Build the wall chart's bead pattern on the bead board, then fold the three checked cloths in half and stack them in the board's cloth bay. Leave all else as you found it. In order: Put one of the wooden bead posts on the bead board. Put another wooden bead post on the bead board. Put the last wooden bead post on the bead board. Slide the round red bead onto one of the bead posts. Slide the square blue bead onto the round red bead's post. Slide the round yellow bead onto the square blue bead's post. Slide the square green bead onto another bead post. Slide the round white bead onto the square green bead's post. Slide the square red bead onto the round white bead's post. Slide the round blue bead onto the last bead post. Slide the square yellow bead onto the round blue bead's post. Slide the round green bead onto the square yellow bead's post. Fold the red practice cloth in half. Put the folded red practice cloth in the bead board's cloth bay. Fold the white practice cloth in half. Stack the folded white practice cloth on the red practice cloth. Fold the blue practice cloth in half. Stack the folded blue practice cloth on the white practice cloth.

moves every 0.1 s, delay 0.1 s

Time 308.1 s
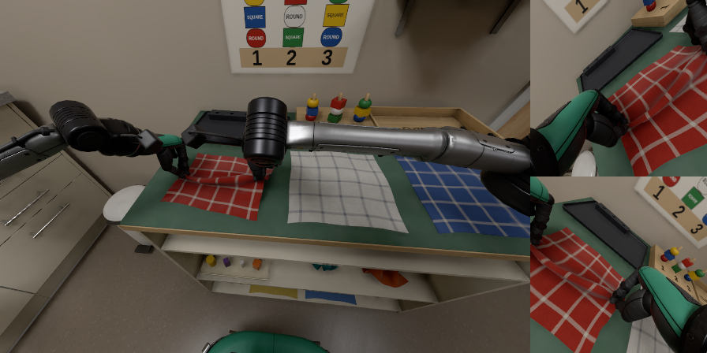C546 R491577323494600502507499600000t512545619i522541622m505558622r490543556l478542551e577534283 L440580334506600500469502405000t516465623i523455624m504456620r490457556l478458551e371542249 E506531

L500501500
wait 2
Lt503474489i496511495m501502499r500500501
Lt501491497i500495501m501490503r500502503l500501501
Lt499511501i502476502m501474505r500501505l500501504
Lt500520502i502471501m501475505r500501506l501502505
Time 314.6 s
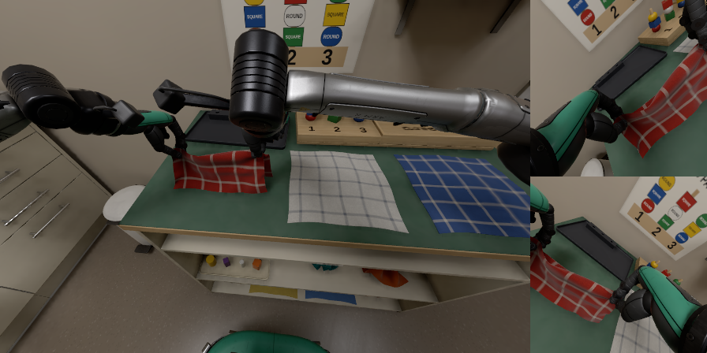C546 R491558324497599513508487599000t512545619i522541622m505558622r490543556l478542551e575525283 L441564335508599511468513406000t520457622i522441626m508448623r490457556l478458551e371539248 E506531

R500485502509498499500 L500482498508498499500
R500486503509497498500 L499484497509497499500t499472486m497513494
R501487503509497498500 L499485497509497498500
R501487503508497499500 L499486497510497498500m498513493
R501488502508497499500 L500486497510497498500t499473485i497521491
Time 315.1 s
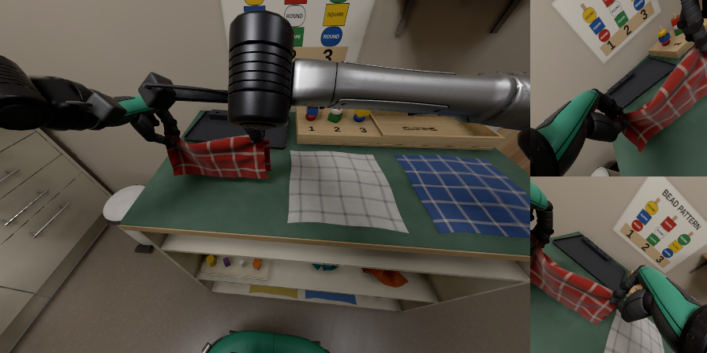C546 R491550326498596528503472596000t512545619i522541622m505558622r490543556l478542551e576521282 L441555334510596525473527408000t520456622i522441626m504453622r490457556l478458551e369531242 E506531

R500488502508497499500 L500487497509497499500t499473485
R500489503508497499500m500493497 L500488498508497499500m501507496
R500491502506498499500 L500490499506497499500
R501494501505499499500 L499493499505498499500
R501495501503499500500 L500495499
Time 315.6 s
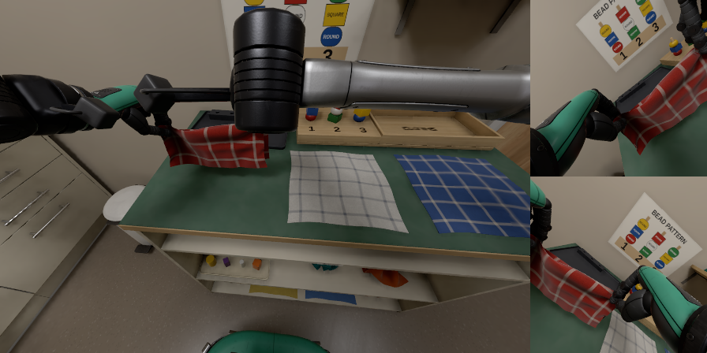C546 R491545328498592539498461592000t512545619i522541622m506558622r490543556l478542551e578519281 L441549333510592538477540411000t520454622i516440626m504456620r490457556l478458551e368523235 E506531

hold
L500499500501500500500
hold
hold
hold
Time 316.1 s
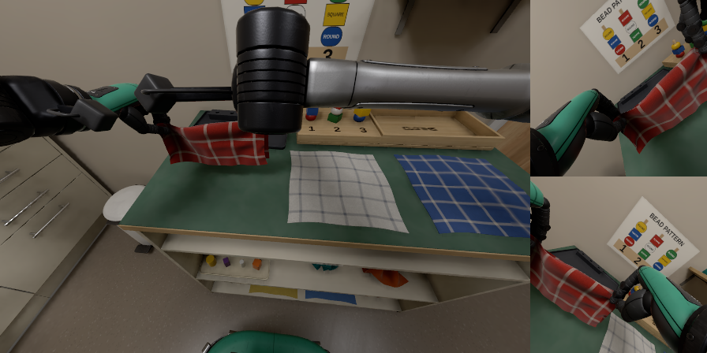C546 R492544328498591542497458591000t512545619i522541622m506558622r490543556l478542551e579518281 L441548333510590541478543412000t520454622i516440626m504457620r490457556l478458551e368521233 E506531

R500500500
hold
hold
hold
hold
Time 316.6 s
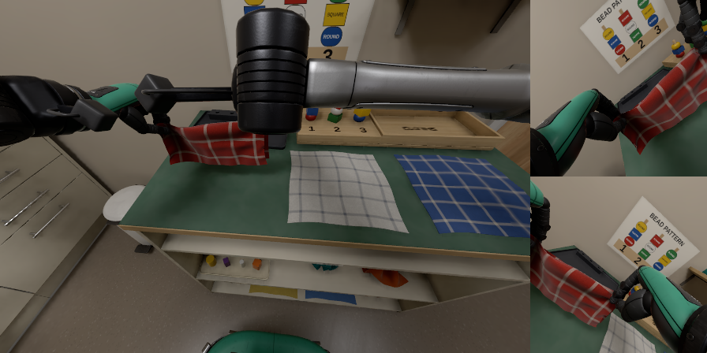C546 R492544328498591542497458591000t512545619i522541622m506558622r490543556l478542551e579519281 L441548333510590541478543412000t520454622i516440626m504457620r490457556l478458551e368521233 E506531

hold
hold
hold
hold
hold
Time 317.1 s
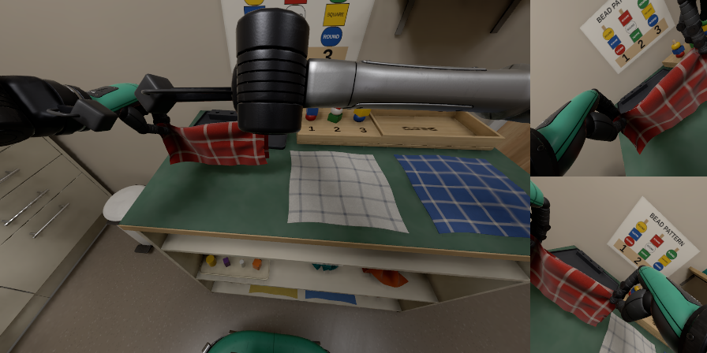C546 R492544328498591542497458591000t512545619i522541622m506558622r490543556l478542551e579519281 L441548333510590541478543412000t520454622i516440626m504457620r490457556l478458551e368521233 E506531

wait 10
B500498500
B500492500
B500482500
B500471500
B500460500
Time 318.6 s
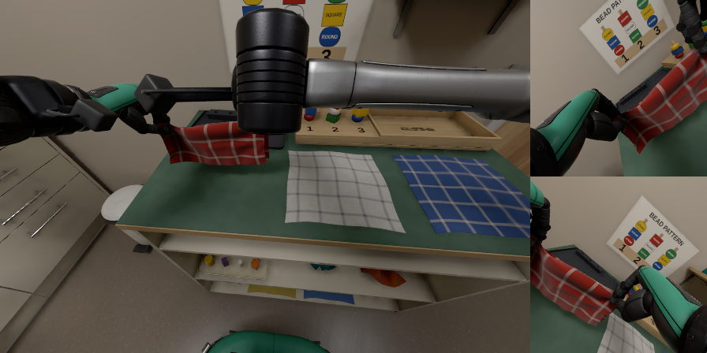C546 R493544328499591542497458591000t512545619i522541622m506558622r490543556l478542551e581519281 L442548333511590541478543412000t520454622i516440626m504457620r490457556l478458551e370521233 E506531

B500451500
B501443500
B501437500
B500432500
B500429500
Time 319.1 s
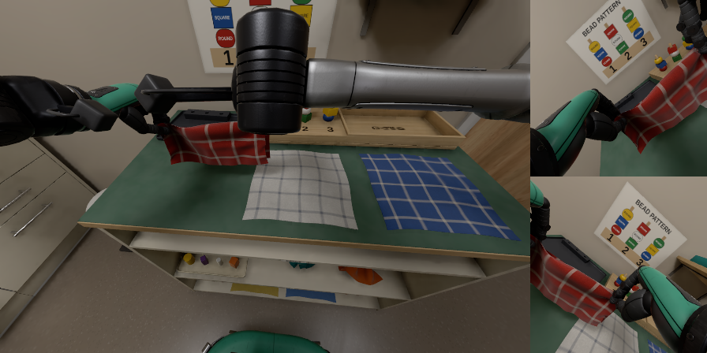C547 R498546327498591542496458591000t512545619i522541622m506558622r490543556l478542551e586521280 L447550332510590541479543412000t520454622i516440626m504457620r490457556l478458551e375523231 E506531

R501499499501500500500 B500428501
B500430501
L500500500 B500434500
B501439500
B501445500
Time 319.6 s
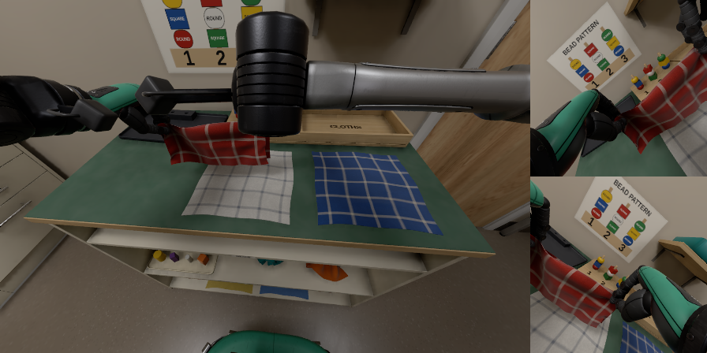C546 R497545328498591542498458591000t512545619i522541622m506558622r490543556l478542551e583519280 L446549333511590541478543412000t520454622i516440626m504457620r490457556l478458551e372522234 E506531

B500454500
B500464500
B500474500
B500485500
hold
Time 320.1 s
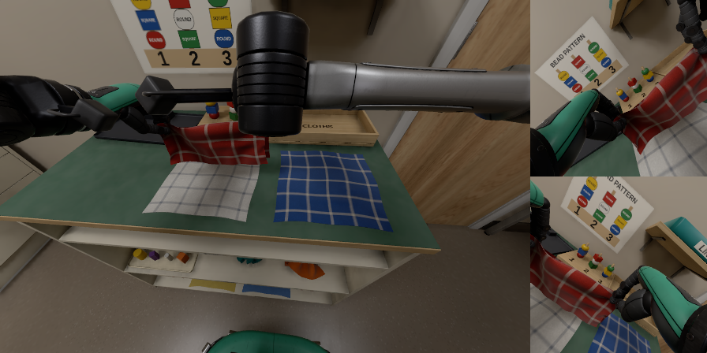C546 R494545327498591542497458591000t512545619i522541622m506558622r490543556l478542551e582520280 L443549332510590541478543412000t520454622i516440626m504457620r490457556l478458551e371522233 E506531

hold
hold
hold
hold
hold
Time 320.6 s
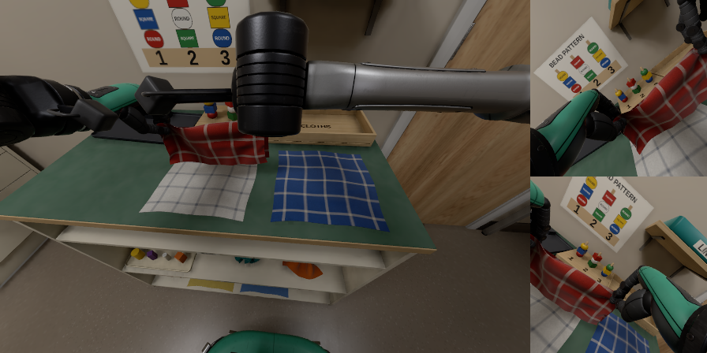C547 R498544329498591542497458591000t512545619i522541622m506558622r490543556l478542551e585519282 L447548334510590541479543412000t520454622i516440626m504457620r490457556l478458551e374521234 E506531

hold
hold
hold
hold
hold
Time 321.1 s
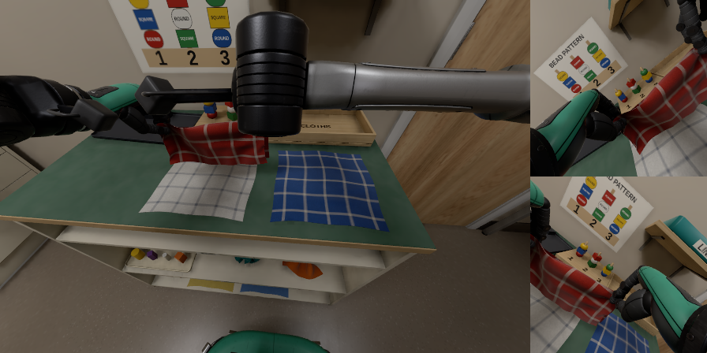C547 R497544329498591542497458591000t512545619i522541622m506558622r490543556l478542551e585519282 L446548334510590541479543412000t520454622i516440626m504457620r490457556l478458551e374521234 E506531

hold
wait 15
R503499501 L503499501
R507499503501500500500 L507499503
R513499506 L513500506501500500500
R517500509501500500500 L517500508502500500500
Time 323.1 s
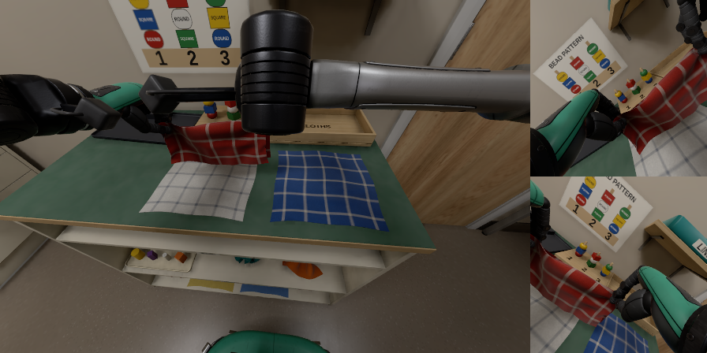C547 R499544330498590543497457590000t512545619i522541622m506558622r490543556l478542551e586519282 L448548335510590541479543412000t520454621i516440626m504457620r490457556l478458551e374524236 E506531

R523499511502500500500 L522499511
R526499513 L526498513502499500500
R529498514502500500500 L530499514503499500500
R530498514503500500500 L531499514503500500500
R530498514503500500500 L531498513503500500500
